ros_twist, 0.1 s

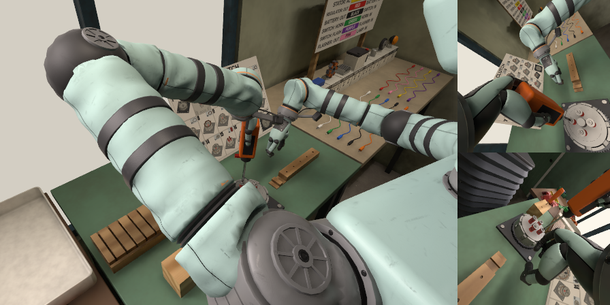R 502 -134 116, 0 0 -100, -39 92 0, 15, tips 14 20 91, 14 59 92, 5 36 62. L 456 7 259, 0 -2 -100, -79 61 -1, 36, tips 17 -13 104, 20 -63 106, 5 -61 105. Base. Camera -42 341 709, 66 -37 -65, -45 -89 6

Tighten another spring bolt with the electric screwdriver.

right_twist: {linear: {x: 0.000, y: 0.000, z: 0.000}, angular: {x: 0.00, y: 0.00, z: 0.00}}
right_gripper: {position: 0.016}
right_thumb: {thumb_x: 0.000, thumb_y: 0.000, thumb_z: 0.000}
right_index: {index_x: 0.000, index_y: 0.000, index_z: 0.000}
right_middle: {middle_x: 0.000, middle_y: 0.000, middle_z: 0.000}
left_twist: {linear: {x: 0.000, y: 0.000, z: 0.000}, angular: {x: 0.00, y: 0.00, z: 0.00}}
left_gripper: {position: 0.021}
left_thumb: {thumb_x: 0.000, thumb_y: 0.000, thumb_z: 0.000}
left_index: {index_x: 0.000, index_y: 0.000, index_z: 0.000}
left_middle: {middle_x: 0.000, middle_y: 0.000, middle_z: 0.000}
cmd_vel: {linear: {x: 0.000, y: 0.000}, angular: {z: 0.00}}
